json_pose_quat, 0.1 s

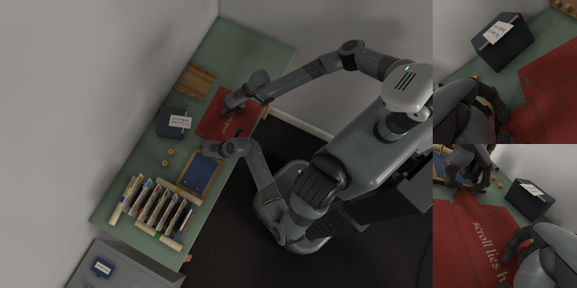R 520 98 802, -6 14 -99, 46 88 10, 16, tips 17 24 107, 26 69 108, 6 44 75, -13 40 67. L 440 284 807, 0 0 -100, -80 -60 0, 3, tips 17 -34 107, 25 -62 109, 6 -44 66, -13 -42 59. Base. Camera 100 537 2267, 23 -19 -95, -66 -76 -1
{"right": {"position": [0.520, 0.098, 0.802], "rotation": [0.048, -0.234, -0.969, -0.063], "gripper": 0.016, "thumb": [0.017, 0.024, 0.107], "index": [0.026, 0.069, 0.108], "middle": [0.006, 0.044, 0.075], "ring": [-0.013, 0.040, 0.067]}, "left": {"position": [0.440, 0.284, 0.807], "rotation": [0.000, -0.894, 0.449, 0.002], "gripper": 0.003, "thumb": [0.017, -0.034, 0.107], "index": [0.025, -0.062, 0.109], "middle": [0.006, -0.044, 0.066], "ring": [-0.013, -0.042, 0.059]}, "base": [0.000, 0.000, 0.000]}

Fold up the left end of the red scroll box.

{"right": {"position": [0.519, 0.097, 0.793], "rotation": [0.049, -0.234, -0.969, -0.064], "gripper": 0.018, "thumb": [0.015, 0.023, 0.110], "middle": [0.006, 0.044, 0.076], "ring": [-0.013, 0.040, 0.066]}, "left": {"position": [0.443, 0.280, 0.820], "rotation": [0.000, -0.893, 0.450, 0.002], "gripper": 0.000, "thumb": [0.018, -0.035, 0.106], "index": [0.025, -0.058, 0.107], "ring": [-0.013, -0.042, 0.060]}}
